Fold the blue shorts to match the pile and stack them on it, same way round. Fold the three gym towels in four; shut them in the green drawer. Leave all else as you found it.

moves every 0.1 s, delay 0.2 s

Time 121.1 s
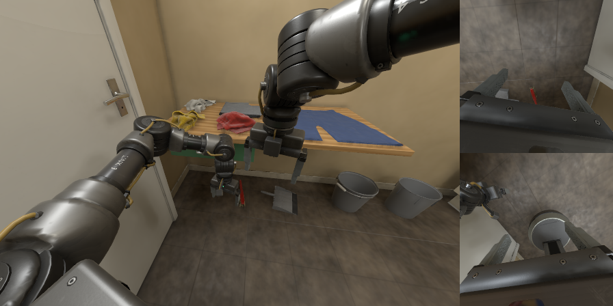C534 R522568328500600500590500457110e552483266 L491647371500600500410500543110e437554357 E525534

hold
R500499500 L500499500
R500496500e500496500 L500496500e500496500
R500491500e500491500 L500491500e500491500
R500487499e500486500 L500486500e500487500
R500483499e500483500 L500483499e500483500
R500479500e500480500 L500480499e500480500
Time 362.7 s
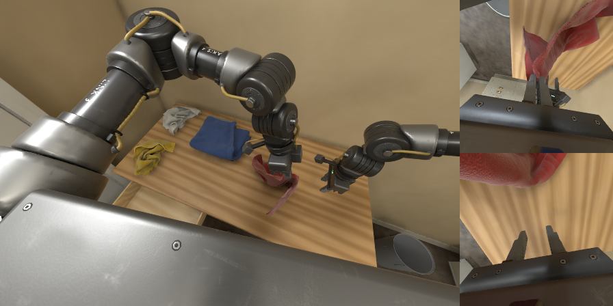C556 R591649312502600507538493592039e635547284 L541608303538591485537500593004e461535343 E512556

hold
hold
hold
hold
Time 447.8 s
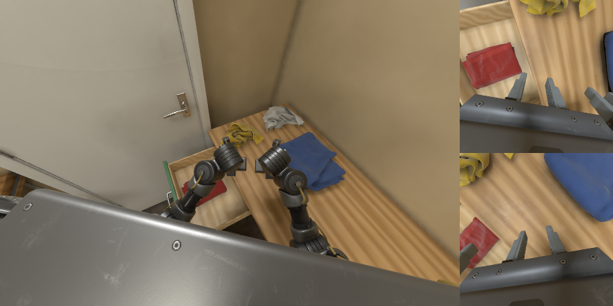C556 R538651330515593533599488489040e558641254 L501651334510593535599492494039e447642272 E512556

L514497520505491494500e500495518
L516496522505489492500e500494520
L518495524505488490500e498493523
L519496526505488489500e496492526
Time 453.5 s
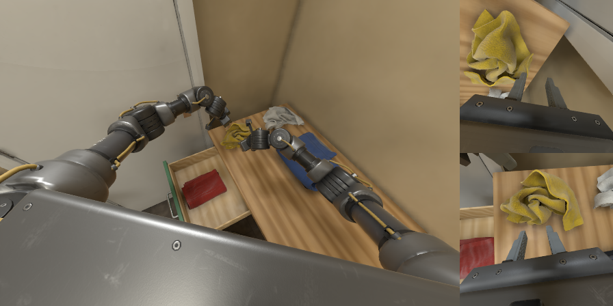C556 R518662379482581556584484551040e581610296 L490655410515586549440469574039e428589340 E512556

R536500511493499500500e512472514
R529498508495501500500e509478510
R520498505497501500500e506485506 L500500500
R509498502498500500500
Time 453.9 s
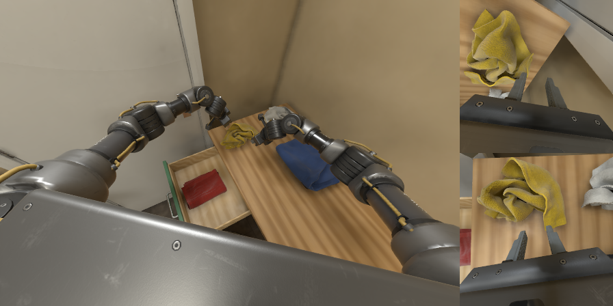C556 R535664385479587545581490557040e588593305 L490655410515586549440469574039e428588340 E512556

hold
hold
hold
R500500500
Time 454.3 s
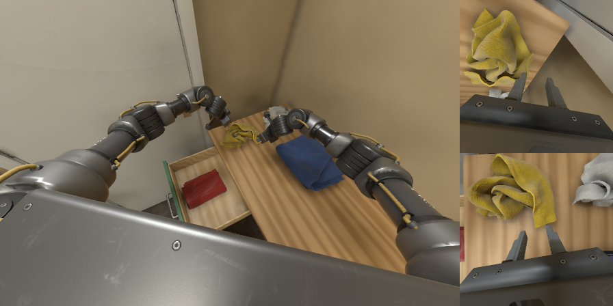C556 R539664386479588543582491557040e589591306 L490655410515586549440469574039e428588340 E512556

R500503502 L500503499500502499500
R499506505 L500508499500505497496
R498509507499500500500 L500512498499508495500
R498510508499500500497 L500513498498511494497
R498511509499500501500 L500514498498512493500
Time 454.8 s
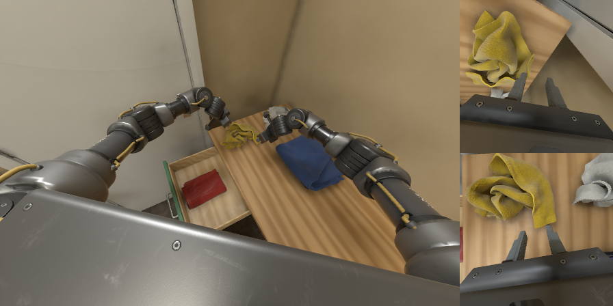C556 R539666388479588543582491557040e585592307 L490657409520586548443471576035e425590339 E512556

R499512508 L500515497499511493497
R498511509499499501500 L500515497499511493500
R498511508 L501513497499511493500
R498509507499500500500 L500511498499509494500
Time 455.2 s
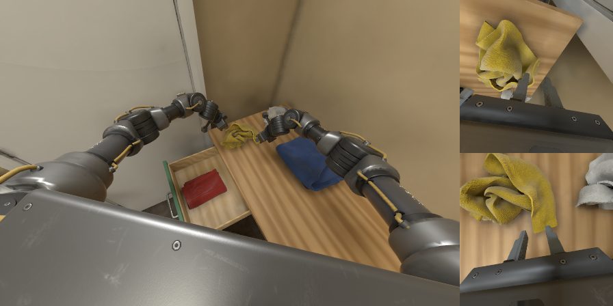C556 R538670391479588542582493557037e581592308 L490663408533585542452477584029e422592338 E512556

R499508506 L499510498499507496500
L500505499499504498500
L500502499
hold
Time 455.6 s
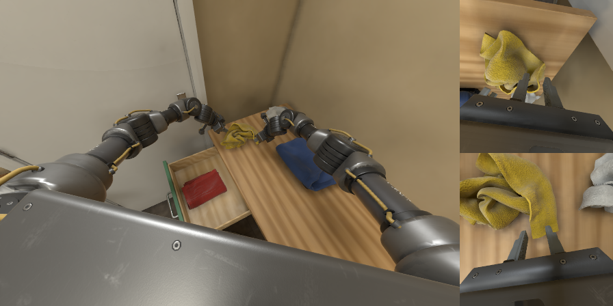C556 R538674394478589540581494558037e571590311 L490668407546582535463482591029e422594336 E512556

hold
L500499500
R499502500 L501502501
R500505500 L503506503
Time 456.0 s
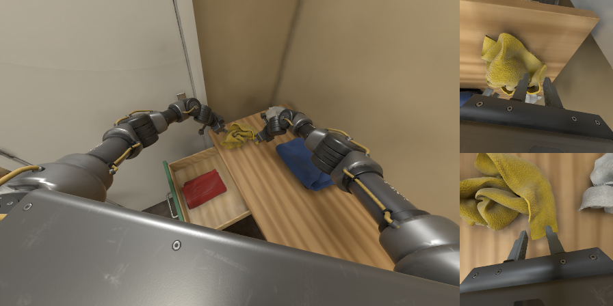C556 R538674394478589540581494558037e571590311 L490668407546582535463482591029e421594337 E512556

R499507500500499500500 L506510505
R500509501 L507512506
R499510501 L507512506
R499511501 L507513506
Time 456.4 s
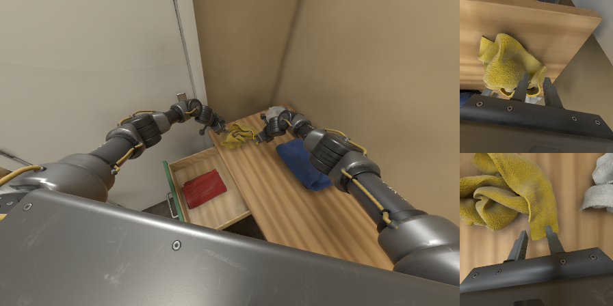C556 R538676394478589540581494558037e569591311 L492670409546582534463482591029e425594337 E512556

R498509501 L507512507
R499507502501500500500 L506511505
R500505501500500500500e485501499 L504508504e521498500
R502504500 L502504502500500500497
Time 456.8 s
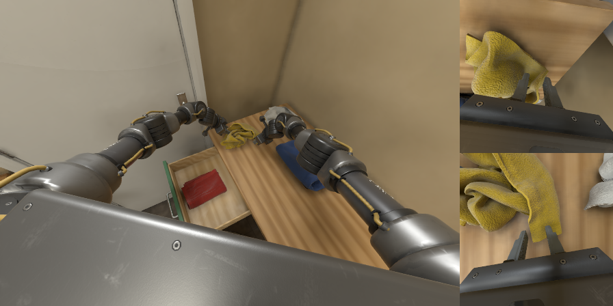C556 R537680395477589540581494559037e557590312 L495676412546582534463483591029e437595337 E512556

hold
R501502497
hold
hold
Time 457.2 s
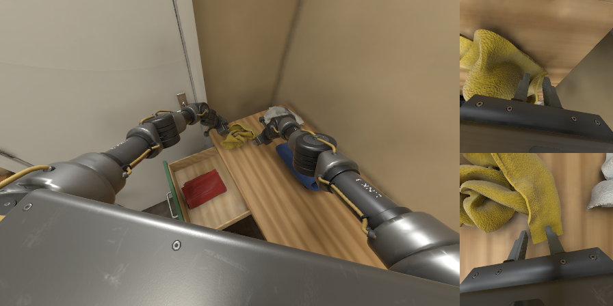C556 R537681395477589540581494559037e555590311 L496678412546582534463483591026e440594337 E512556

hold
hold
L500499500500500500503
R500500499
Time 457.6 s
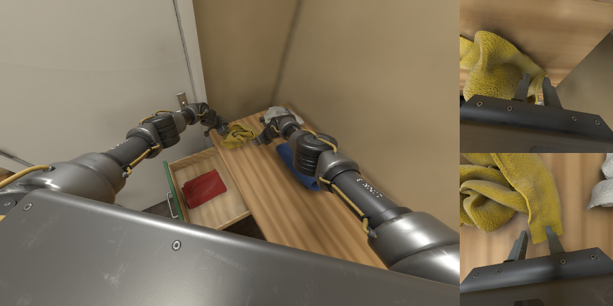C556 R537681395477589540581494559037e555590311 L496678412546582534463483591026e440594337 E512556

hold
L500500500500500501497
hold
R500500499
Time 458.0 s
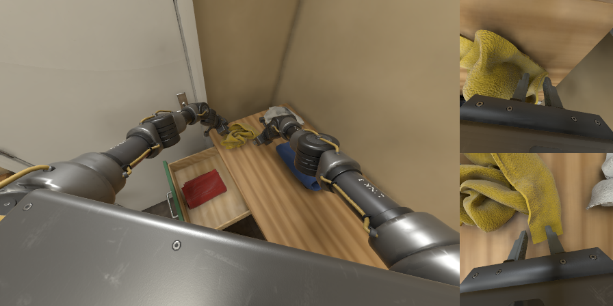C556 R537681395478589540581494559037e556590311 L496678412546582534463483591029e441594337 E512556

hold
hold
hold
R500500500 L500500500500500499474
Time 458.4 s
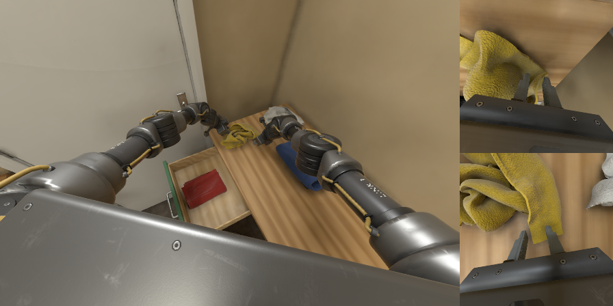C556 R537681394478589540581494559037e557590311 L496678412545582534463482591026e441594337 E512556

hold
hold
hold
hold
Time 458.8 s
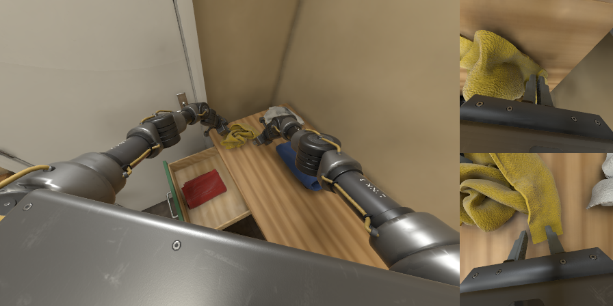C556 R537681394478589540581494559037e557590311 L495678412546582534463483591003e441594337 E512556

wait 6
R500501500
hold
R499502500
hold
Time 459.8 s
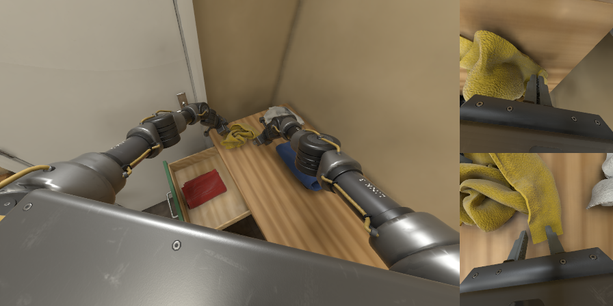C556 R537681395477589540581494559037e556590311 L495678412546582534463483591003e441594337 E512556

R499502501
hold
hold
hold
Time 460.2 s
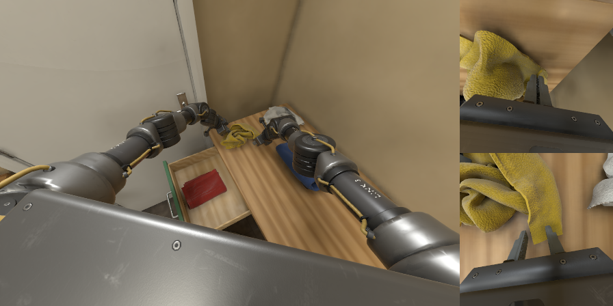C556 R537682395478589540581494559037e553591311 L495678412546582534463483591003e441594337 E512556

hold
R500501500
hold
hold
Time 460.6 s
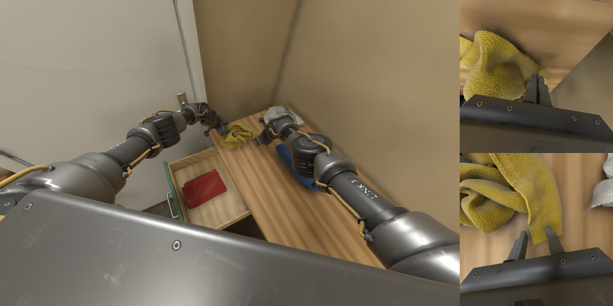C556 R537682395478589540581494559037e553591311 L496678412546582534463483591003e441594337 E512556

R500501500499500500495
hold
R501502500500500500490
R501502500
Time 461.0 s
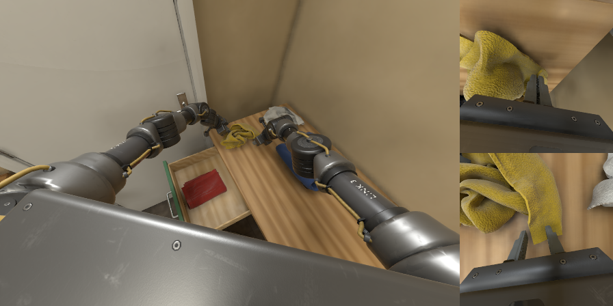C556 R537682395478589540581494559036e553591311 L496678412546582534463483591003e441594337 E512556

R501502500500500500493
hold
R501502500500501500495
R501501500500501499500
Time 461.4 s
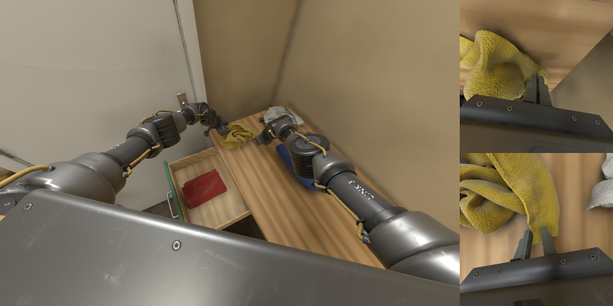C556 R537682396478589540581493558020e553592311 L496678413546582534463483591003e441594337 E512556

R501502499500501499494
R501502500501501499500
R501502499501501499495
R501502499501501498495
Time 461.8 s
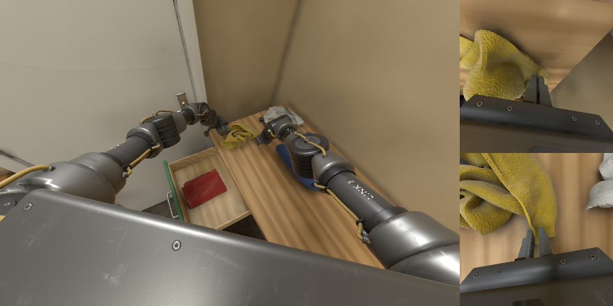C556 R538682396480589541581492557010e552592311 L496678412546582534463483591003e441594337 E512556

R500503499501501498500
R500502499
hold
R500502499500500500490
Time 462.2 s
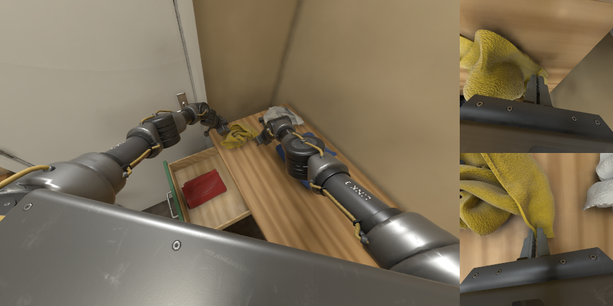C556 R538682396482588543582489556005e548592310 L496678413546582534463483591003e441594337 E512556

hold
hold
hold
Re508499502
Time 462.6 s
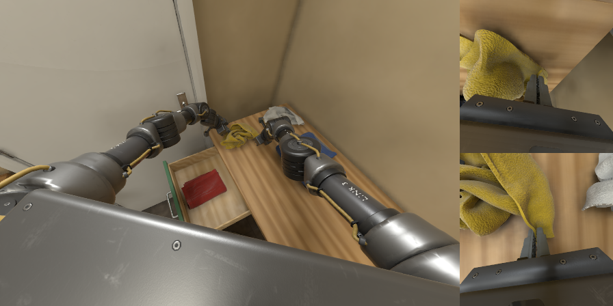C556 R538682396483588544582488556005e545592309 L495678412546582534463483591003e441594337 E512556

R500503499
Re515497503
Re518497504
R500503497499500500500e523499503 L500499500500500501500
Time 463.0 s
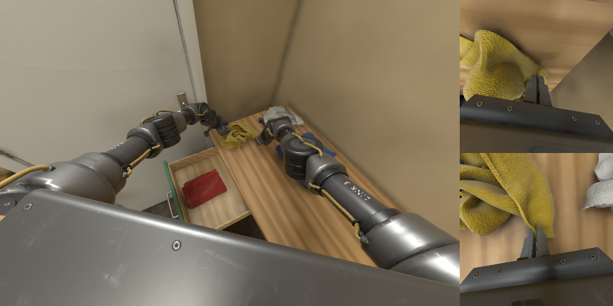C556 R538682396483588544582488556005e548592310 L495678413546582534463483591003e441594337 E512556

R499500494498500500500e535501502 L500494499
R500490494498499499500e545501501 L500488498500501502500
R501480495499497499500 L500483497500503503500
R501473496500496498500 L501478496501504505500
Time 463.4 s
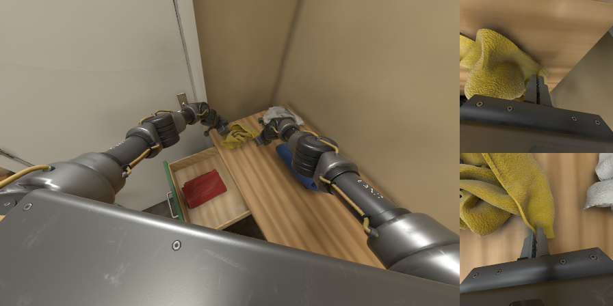C556 R538682396483588544582488556005e557591311 L496677412545582534463482591003e439594337 E512556

R500471494499496498500 L499474494501505506500
R499469492499496498500 L499472493501505506500
R499469492499495497500 L499471494500505506500
R499468492499495497500 L501470494500505506500
